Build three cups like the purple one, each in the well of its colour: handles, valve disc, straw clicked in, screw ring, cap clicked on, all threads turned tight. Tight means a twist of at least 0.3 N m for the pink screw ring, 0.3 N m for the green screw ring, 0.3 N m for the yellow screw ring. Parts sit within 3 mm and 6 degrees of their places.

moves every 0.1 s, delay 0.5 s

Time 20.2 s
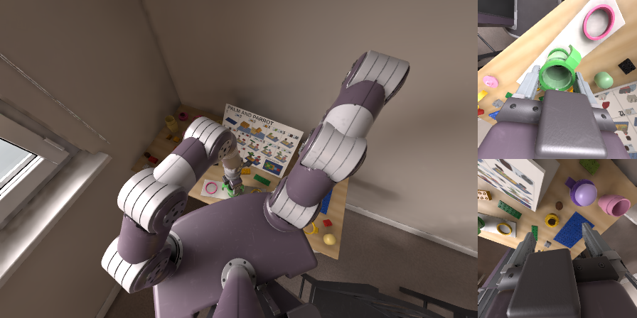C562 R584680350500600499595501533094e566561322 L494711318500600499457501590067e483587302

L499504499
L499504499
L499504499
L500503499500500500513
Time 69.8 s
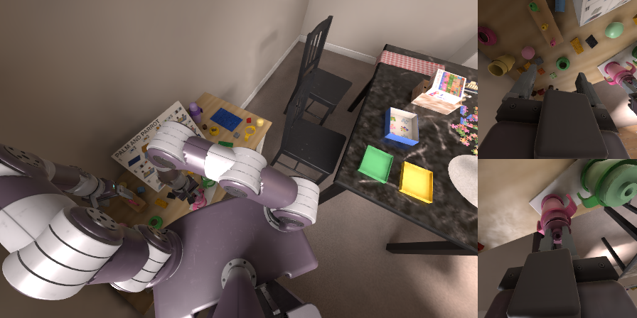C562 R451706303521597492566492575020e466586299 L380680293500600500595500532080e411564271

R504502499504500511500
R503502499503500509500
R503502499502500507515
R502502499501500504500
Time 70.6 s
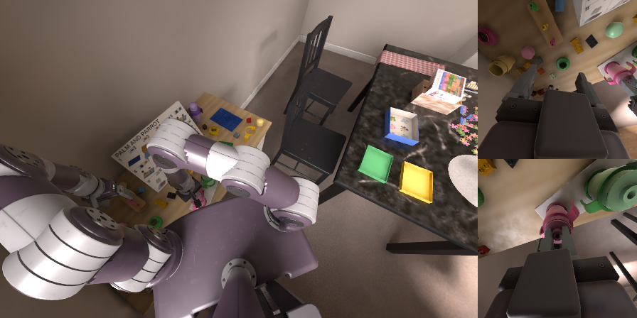C562 R451708304501600499566500575021e468583298 L379680294500600500595500532080e411564271

R503488500 L493505505500500500460
R507478502 L482513512500500500460
R519476508500502500500 L472521519500501501460
R533479514500505500500 L465526524500501501488
R546484519500506500500 L462527526
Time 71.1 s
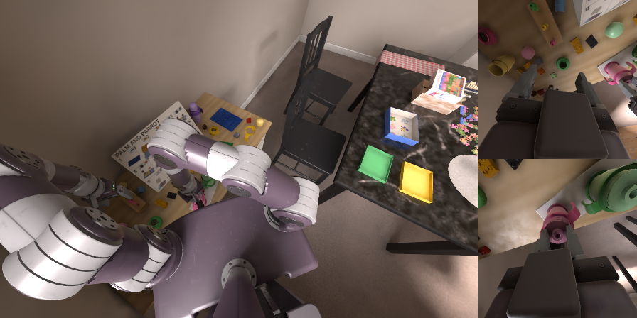C562 R451708303500600500566500575035e468583298 L380680294500600500595500532080e411564271

R553488522500507500500 L463526525
R557490523500507499500 L470522520
R560490523500507500500 L478516515
R561490523500508500500 L488508508
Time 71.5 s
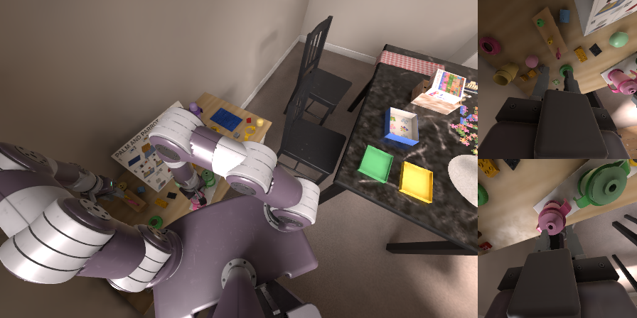C562 R459699307499600500569501573035e474573301 L368688301501600500595500531030e402575278

R561490524500508499500
R560490524500508499500 L500498500
R560490524500508499500
R559489524501508499500
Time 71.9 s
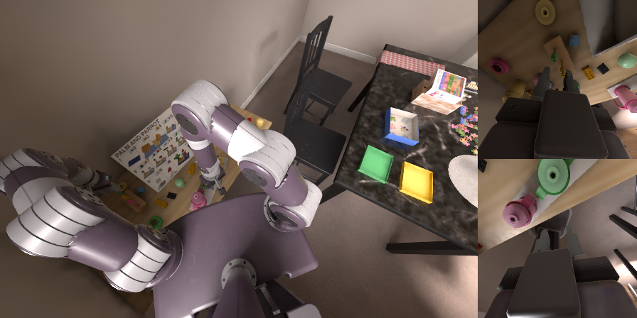C562 R482694317499600500576501565035e488567313 L355698310501600500595499531030e393589283

R558489525501507499500
R558489524501507499500
R559489525500508499500
R559488526500508499500
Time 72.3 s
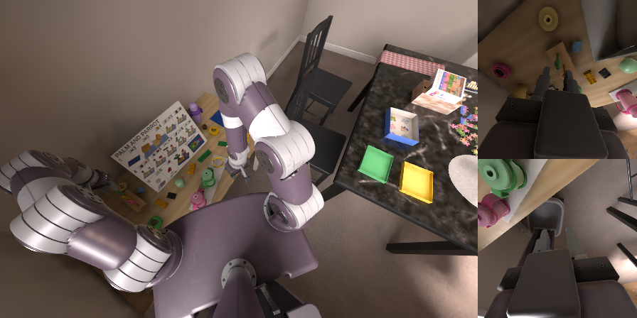C562 R509689328499600499584502555035e508563326 L353699310500600500595500531030e392590283

R558487528500508499500
R556486532500508500500
R552486533501507501500
R543490526501506499500 L501499499
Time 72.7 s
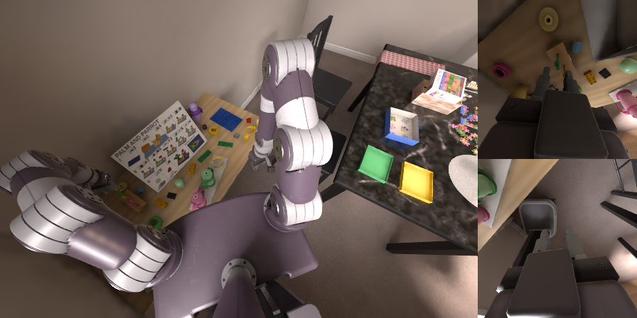C562 R530686337499600500588501547035e532559332 L353699310500600500595500531030e392590283

R531494520500505498500
R517496512
R506498505
hold
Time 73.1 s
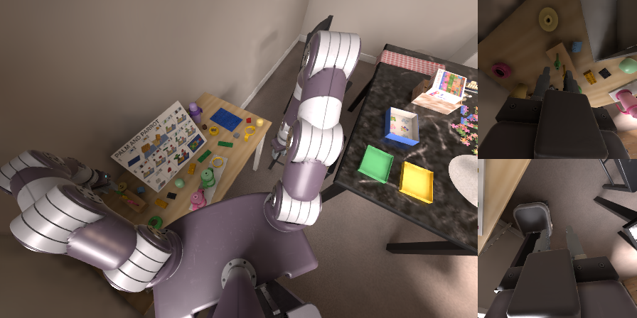C562 R552681349498600500593501537035e549556330 L353699310500600500595500531030e392590283

hold
hold
hold
L500509500
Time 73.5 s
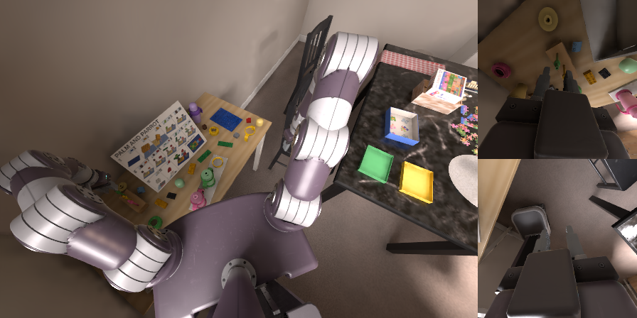C562 R561680355500600500595500533035e554557330 L353699310500600500595500531030e392590283

L499519501
L499523500
L499521500500500500500
L500512499
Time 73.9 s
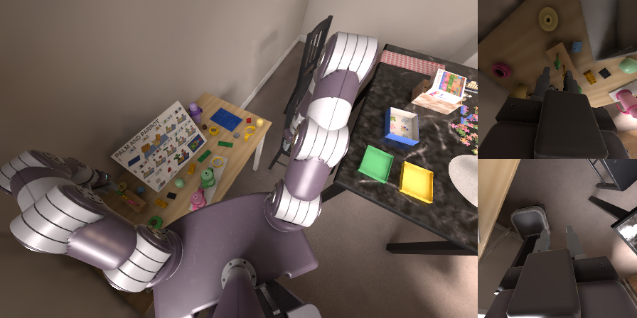C562 R561680355500600500595500533035e553557330 L353699310500600500595500531030e392590283

hold
L501499499
L501499499500500500470
hold
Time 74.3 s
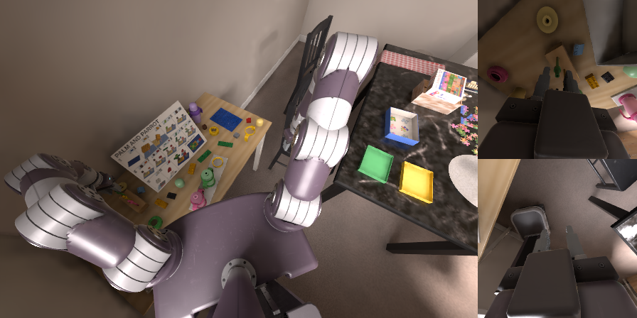C562 R561680355500600500595500533035e554557330 L353708311500600500595500531030e390598284

hold
hold
hold
hold
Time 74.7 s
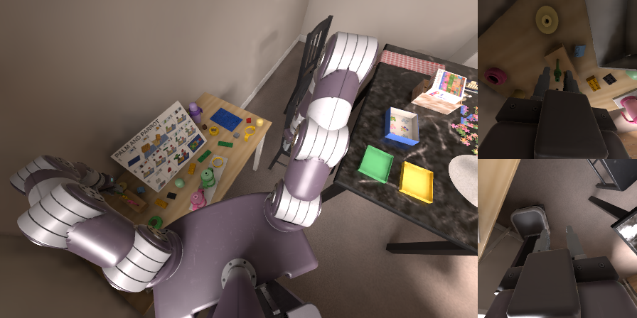C562 R561680355500600500595500533035e553557330 L353709311500600500595500531022e390599285

L501485499
L501471500
L501462500
L505462500
L518466503
L534473506
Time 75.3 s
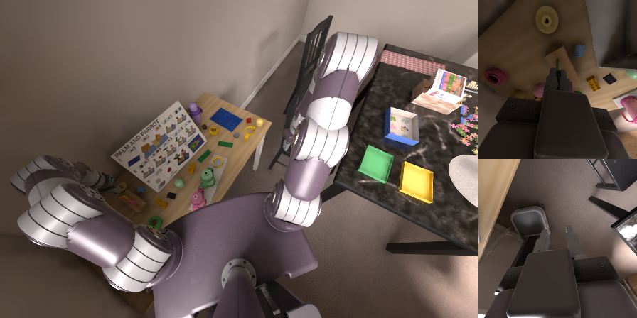C562 R561680355500600500595500533035e553557330 L353708310500600500595500531007e390597284

L549480509
L559485511
L563487512
L563488512
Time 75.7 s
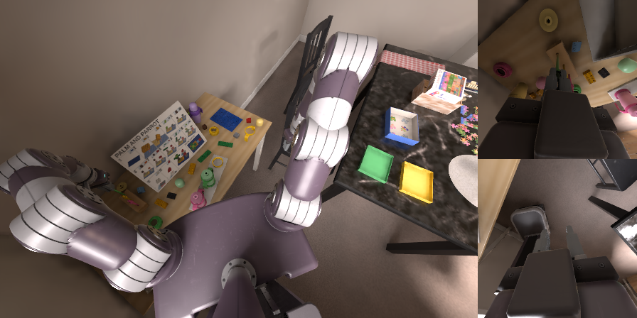C562 R561680355500600500595500533035e553557330 L356692312500600500595500532008e395584283

L563488512500500499500
L563489512
L563489511
L563489512
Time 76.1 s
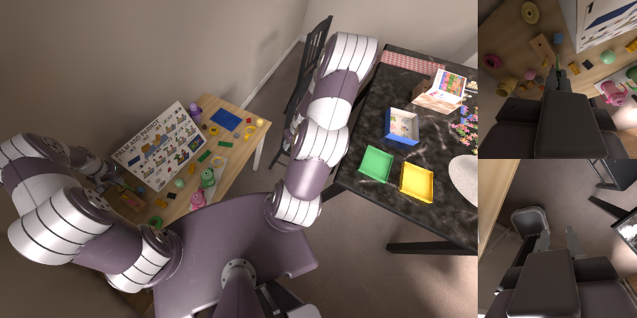C562 R561680355500600500595500533035e553557330 L376685316499600500595501532008e409573285

L563489512500500499500
L563489512
L563489512
L563489512
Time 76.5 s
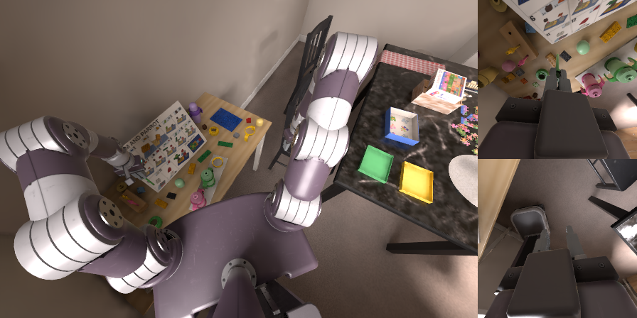C562 R561680355500600500595500533035e553557330 L402681321499600500595501532008e424565287

L562490512
L557493511
L544500508
L530506505
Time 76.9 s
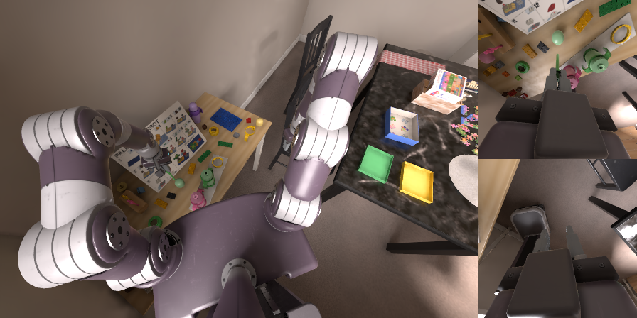C562 R560680355500600500595500533035e553557330 L432675328499600500595501532008e439561288

L515506502
hold
hold
R500499498
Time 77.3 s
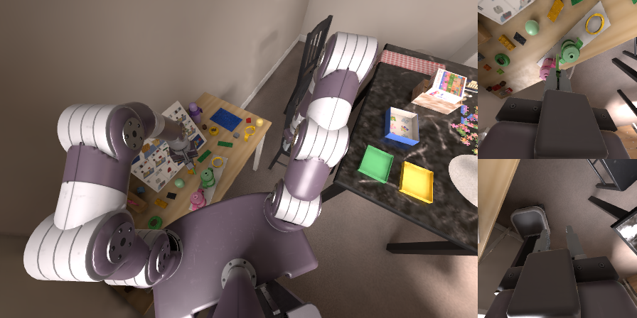C562 R560680355500600500595500533035e553557330 L455673332499600500595501532008e451561290

hold
hold
hold
L498499499
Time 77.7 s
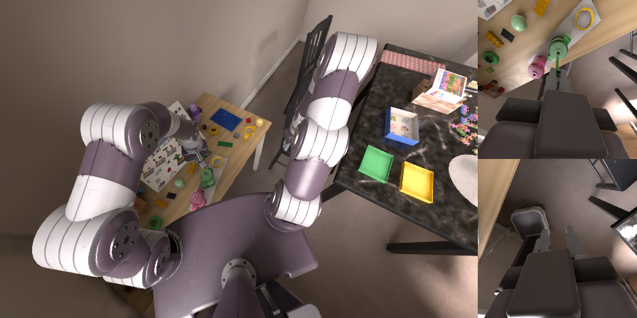C562 R560680355500600500595500533035e553557330 L459675333500600500595500532008e453562291

hold
hold
hold
L500500499
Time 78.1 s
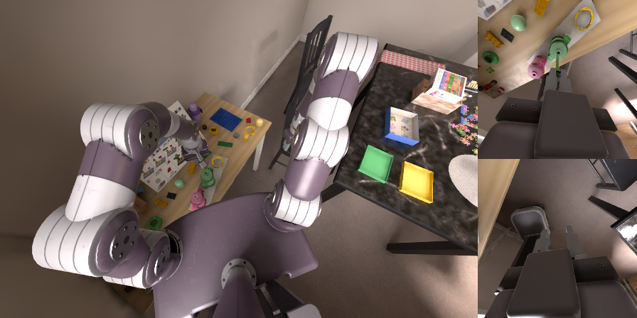C562 R560680355500600500595500533035e553557330 L459675333500600500595500532008e453562291

L500502499
L500503500
L500503500
L500503500
L499503500
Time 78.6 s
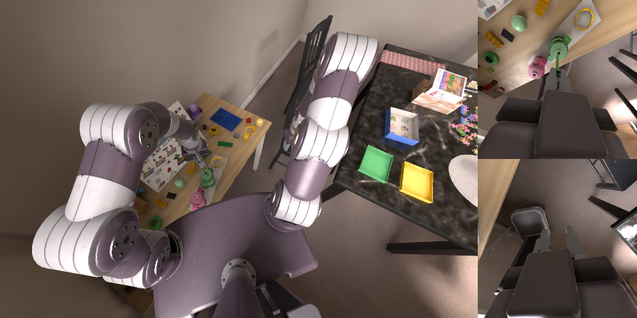C562 R561680355500600500595500533035e553557330 L459675333500600500595500532008e453563291

L499503500
L499503500
L499503499
L499504498
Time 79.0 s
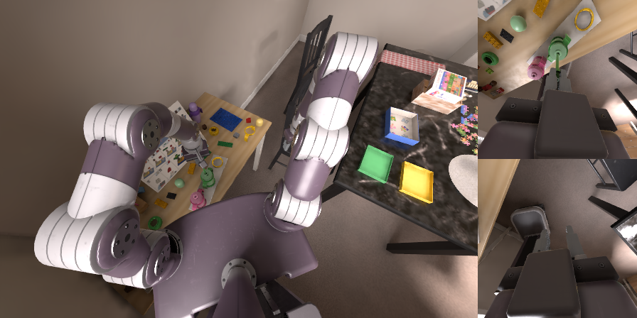C562 R560680355500600500595500533035e553557330 L459677334500600500595500532008e453564292

L499503498
L500501499
hold
hold
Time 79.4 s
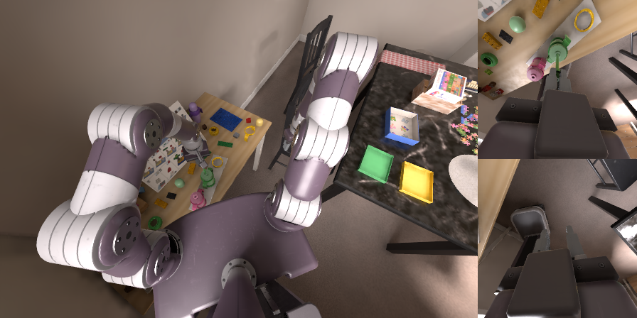C562 R560680355500600500595500533035e553557330 L459678334500600500595500532008e453565293

hold
Re500499500 L499512498e500512504
L499526498
L499535499500500499500
L499537499
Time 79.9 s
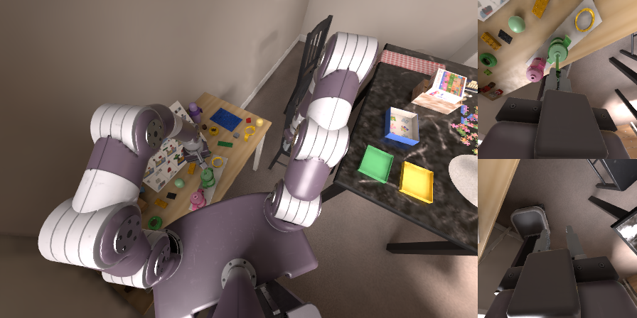C562 R560680355500600500595500533035e553557330 L459679334500600500595500532008e454566294

L499535499
L499530498
L499520498
L499511499
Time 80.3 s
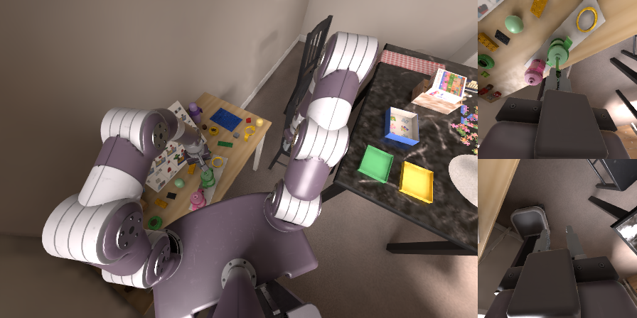C562 R560680355500600500595500533035e553557330 L459691334501600499595500532008e454573298

L499507499
L499508498
L499510498
L499512499
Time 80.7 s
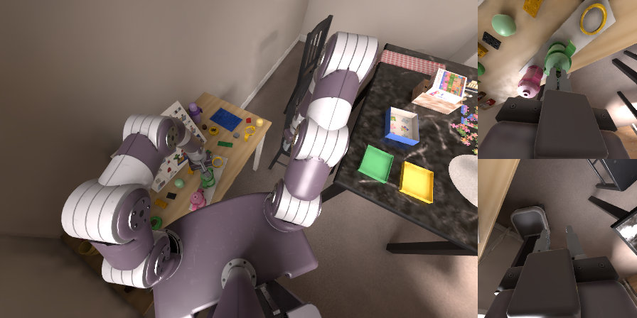C562 R560680355500600500595500533035e553557330 L459702334501600499595499532008e454582303

hold
L498512498
hold
hold
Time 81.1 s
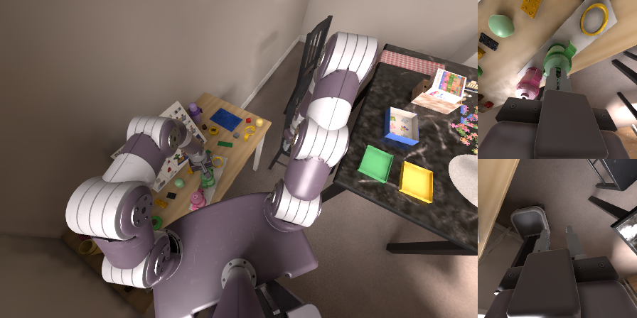C562 R560680356500600500595500533035e552557331 L459703335501600500595499532008e454584304

L499505498
L499500498500500500516
L499499499
hold
L500497498
hold
